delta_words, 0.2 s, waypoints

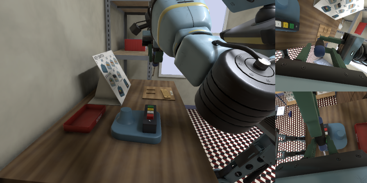R 76 82 681, 0 79 -61, -100 1 0, 31. L 75 51 642, 1 66 75, 1 -75 66, 60. Base. Camera 364, 1 31 95, 100 -2 0

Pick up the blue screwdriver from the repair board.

R away 1 cw 1 close 31 L right 1 down 14 away 16 tipaway 0 B500500500
